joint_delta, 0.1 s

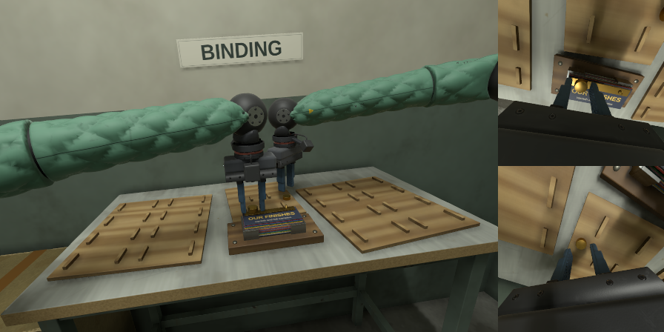R joints 109 42 -107 104 -78 82 -146, 775 -179 55, 0 0 -100, -42 91 0, 34. L joints 97 28 -88 112 97 -93 -111, 663 -25 76, 0 0 -100, -25 -97 0, 33. Torso joints 450. Camera 201 147 331, 89 -33 -30, -37 -93 -7

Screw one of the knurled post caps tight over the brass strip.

L510501490501504511784500
